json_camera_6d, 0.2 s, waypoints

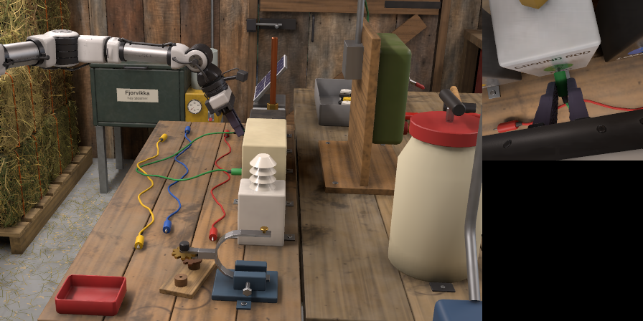R -3 -82 1784, 48 83 28, -6 35 -94, 14. Camera 605, 1 -94 -35
{"arm": {"position": [-0.003, -0.082, 1.784], "rotation": [0.875, -0.435, -0.213, -0.057, 0.345, -0.937], "gripper": 0.014}}

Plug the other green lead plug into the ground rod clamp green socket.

{"arm": {"position": [0.009, -0.082, 1.784], "rotation": [0.871, -0.438, -0.221, -0.063, 0.347, -0.936], "gripper": 0.000}}
